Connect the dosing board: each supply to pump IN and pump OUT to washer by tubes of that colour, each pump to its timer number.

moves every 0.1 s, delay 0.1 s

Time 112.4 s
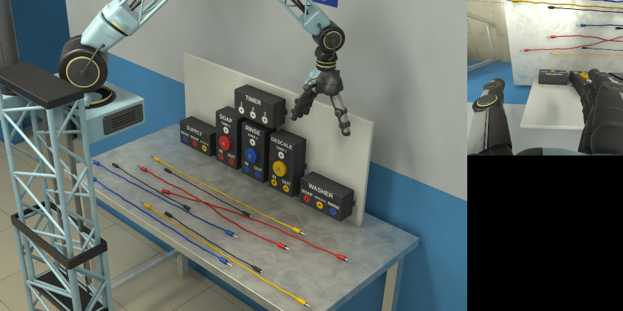C528 R570723729500600500429500571152t500408676i530590678m500590678r470590678e484578712

hold
Ri500503499r500503499
Ri500513494r500513494
Ri500520490r500520490
Ri500527483r500527483
Ri500521485r500521485
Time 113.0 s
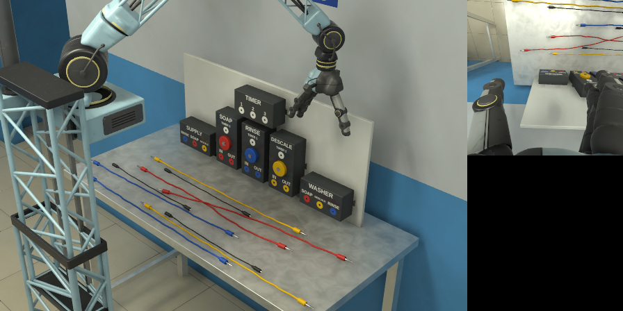C528 R570723729500600500429500571152t500407676i530610668m500590678r470610668e484578712

Ri500513489r500513489
Ri500507494r500507494
hold
hold
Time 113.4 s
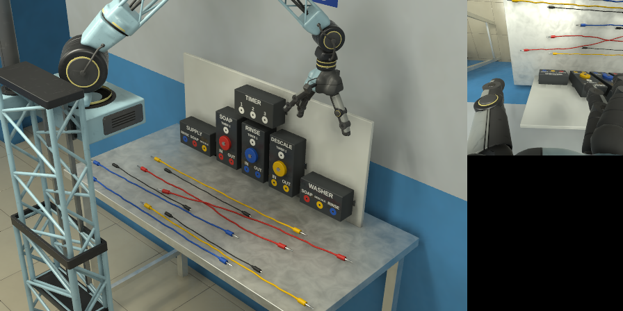C528 R570722729500600500429500571152t500407676i530624657m500590678r470624657e484578712

R499507501t500504500m500497500
R498519504t500507500m500493500
R497534507t500510500m500490500
R496546510501500500500t500510499m500490499
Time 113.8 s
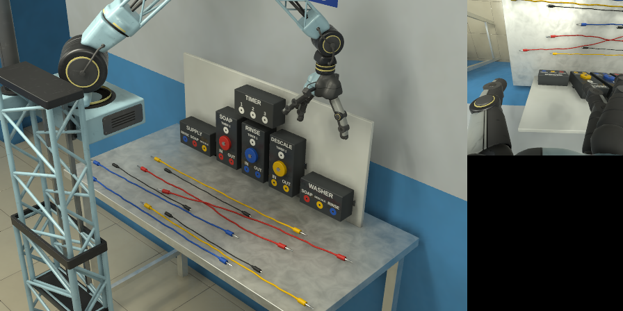C528 R570730730500600500429500571145t500415676i530625657m500583679r470625657e488581713

R494554511t500509499m500490499
R494558511501500499500t500508500m500490500
R494559511501500499500t500507500m500490500
R494559512502500499500t500506500m500490500
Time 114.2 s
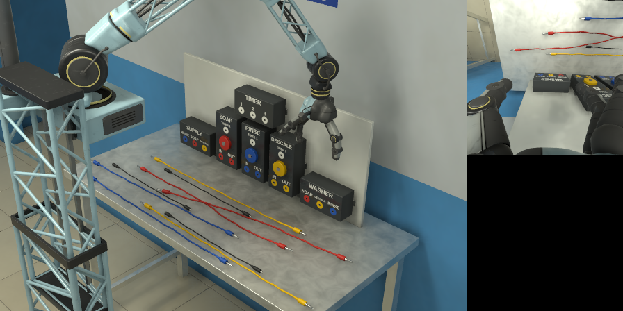C528 R568754735500600501429499571121t500425676i530625657m500570678r470625657e497595716

R494558511503500499500t500507500m500489500e521536506
R494558510503500498500t500507500m500489500
R494559511504499498500t500508499m500489500
R494559511504499498500t500509500m500489500
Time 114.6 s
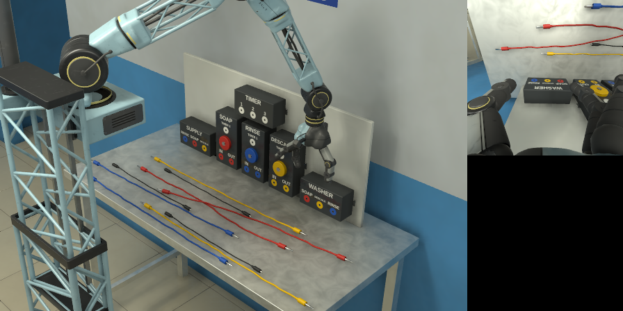C528 R565779740501600506429497570100t500433676i530625657m500556678r470625657e507612718

R494559510505500498500t500509500m500489497
R494558511505500498500t500509500m500488492
R494557510505500498500t500509500m500489488
R495554509504500498500t500509500m500490486
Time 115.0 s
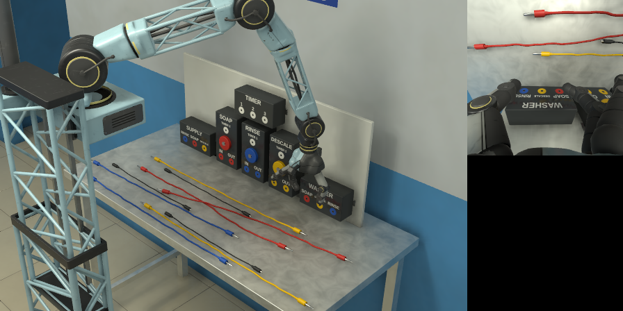C528 R563804745503599512429494570074t500443676i530625657m500540670r470625657e514632716

R497546506503500498500t500509499m500490490
R498535503t500510495m500490495
R499520501t500511490m500490499
R500508500t500511485m500490499
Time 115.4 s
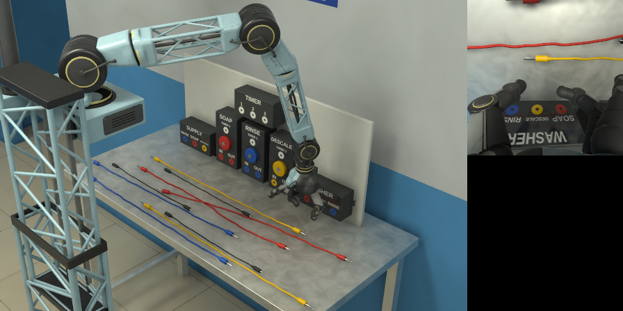C528 R562820747504599514429493570049t500455672i530625657m500528661r470625657e517645715

Rt500510486m500494499
Rt500509491m500495500
Rt500508496
Rt500506500
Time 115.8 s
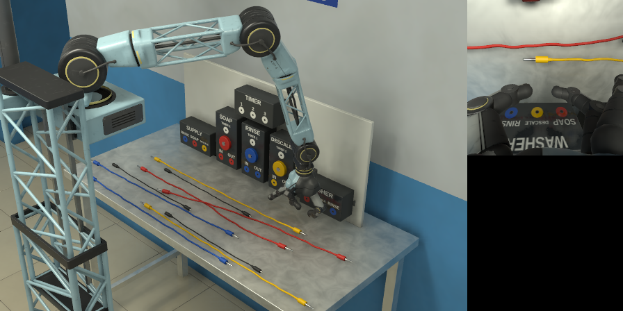C528 R562820747505599514429493570031t500467657i530625657m500521660r470625657e518646714

Rt500505501
Rt500506501
Rt500506500
R500503499500503500500t500505500
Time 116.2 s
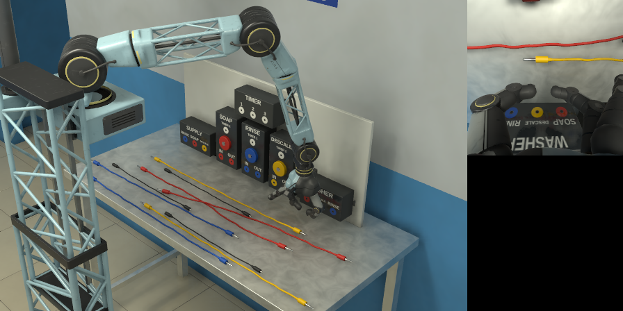C528 R562820747505599514429493570022t500474658i530625657m500520660r470625657e518646714

R499508498500508500500t500501499i500499501m500497498r500499501
R498514497500514500500t500503498i500494505m500493497r500494505
R497519496500519500500t500499500i500500501m500501500r500500501
R497521496500519500500t500501500
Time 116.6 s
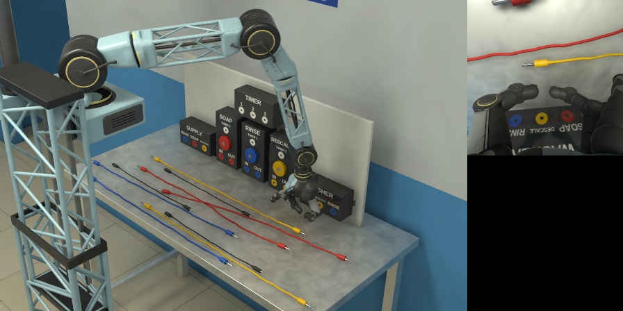C528 R561825745507599513443493582016t500477657i530622659m500516658r470622659e518650717

R498521496500516500500t500501501
R500521498500510499500
R499522500i500501499r500501499
R499517500500497500500
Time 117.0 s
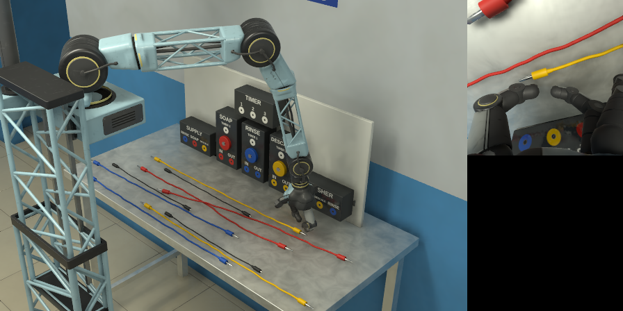C528 R561833744509599512457493590019t500477658i530624657m500520660r470624657e518656719

R499508499500492500500
R499501498500487499500
R497499497500482499500e502501487
R497499497500478500500
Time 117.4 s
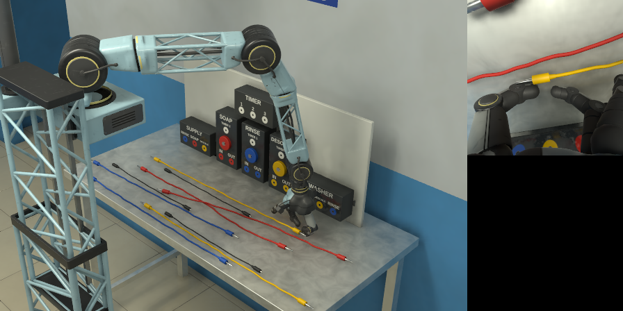C528 R560837744508599513441494581019t500478658i530624657m500520660r470624657e519660716

R497500496500476500500
R498500497501477500500e503503484
R498500497501481500500
R496500496500488500500
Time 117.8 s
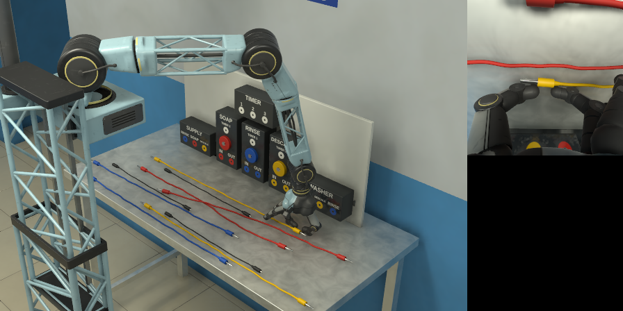C528 R559836742503599516418493558019t500478658i530624657m500520660r470624657e519661709

R492500492500494501500
R490499489
R489499488500500500500
R491493492
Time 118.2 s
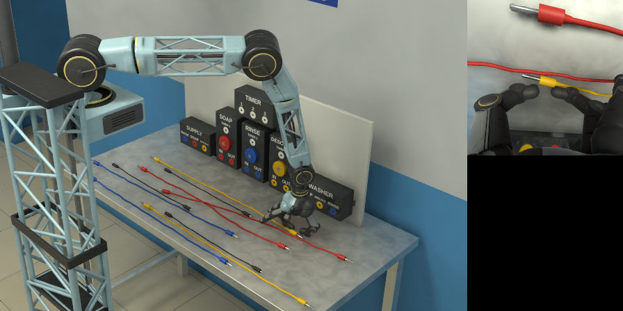C528 R555836738502599516416493553019t500478658i530624657m500520660r470624657e520660706

R497481498500501500500
R499473499500506500500
R496474496500513500500
R491477494499520500500
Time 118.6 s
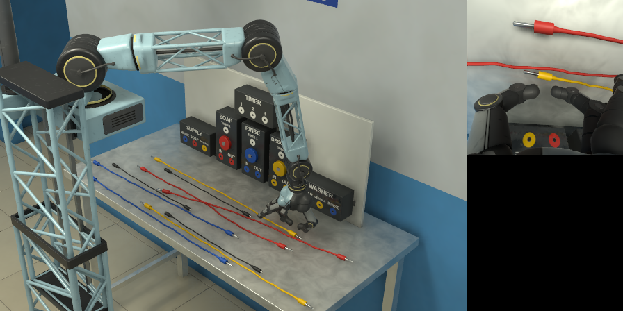C528 R554827737504599515421493561019t500478658i530624657m500520660r470624657e519650705

R488477492499525500500
R487477490499528500500
R487478489499530500500
R489481491499530500500
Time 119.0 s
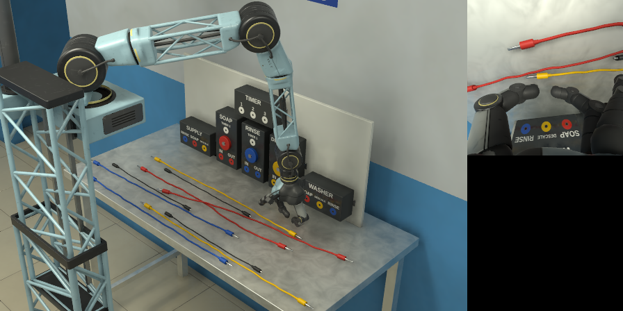C528 R549818733509599512451494587019t500478658i530624657m500520660r470624657e517638710

R491485494499530500500
R493490496498529500500
R495495497498529500500
R498500500498530500500
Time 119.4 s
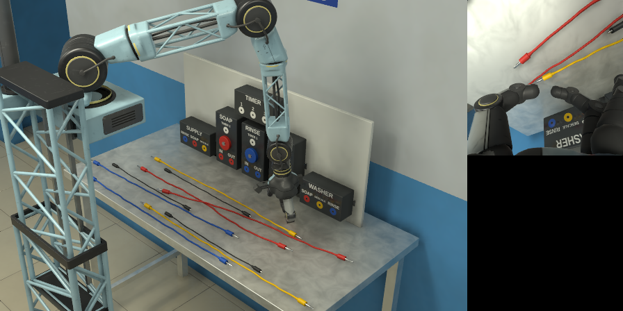C528 R546813730514599505493496600019t500478658i530624657m500520660r470624657e514632718

R500504502498530501500
R502507503498530501500
R502509503498529500500
R502509503498529500500
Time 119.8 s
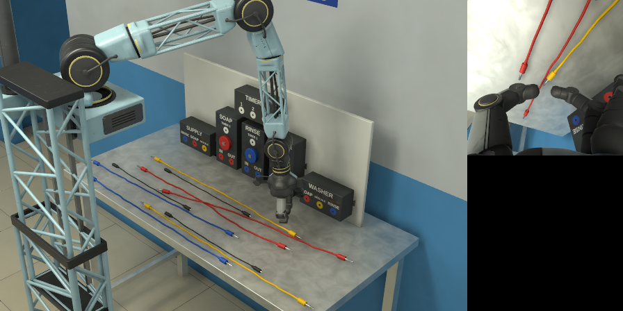C528 R546815731513599498532497595019t500478658i530624657m500520660r470624657e512633729

R502508503498529500500
R502507504498527500500e486515545
R501506503499522500500e485516543
R501505502499517500500e487513534
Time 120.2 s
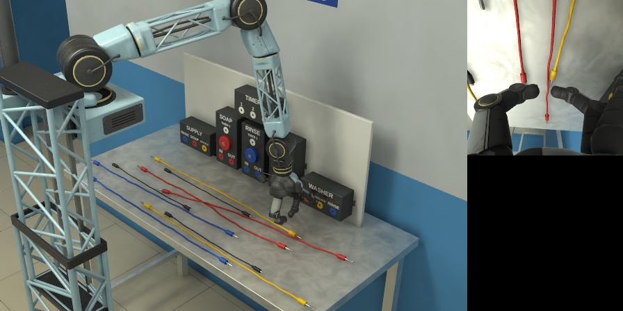C528 R547819732510599491569499572019t500478658i530624657m500520660r470624657e506641750

R502503501499512500500
R501502500499507500500
R500501500
hold
